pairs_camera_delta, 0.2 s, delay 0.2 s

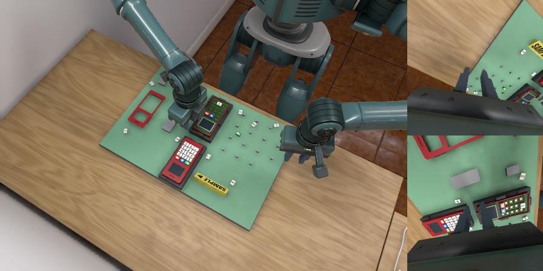R -41 -40 874, -1 44 90, 57 -74 36, 23. L 233 56 781, -1 44 90, -99 -16 7, 27. Base. Camera 838, 1 -44 -90

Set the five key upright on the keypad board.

R: position x=-35 y=+32 z=-5 rotation rx=-0.2 ry=+0.2 rz=+1.5 | L: position x=+0 y=+0 z=+0 | base forward=+0 left=+0 turn_left=+0.0
